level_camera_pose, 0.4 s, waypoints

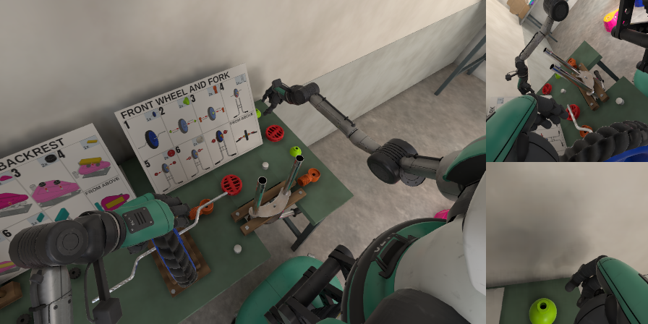R 128 753 747, -47 88 -3, -7 -1 100, 35, tips 15 12 125, 15 81 125, 6 44 74, -10 41 66, -21 39 59. L -133 518 159, -10 99 14, -83 -1 -56, 87, tips 15 4 124, 21 -97 125, 4 -98 125, -12 -99 122, -28 -99 105. Base. Camera 804, 5 84 54, 100 -5 0
R532688437453588497493499600035t500500500i500500500m500500500r500500500l500500500 L467629290490599514417499444087t500500500i500500500m500500500r500500500l500500500 B500500500

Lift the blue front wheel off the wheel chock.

R527694437t500499500i500501500l500499500 L466640291490599514417500444070t500491500i500509500m500509500r500506500l500504502
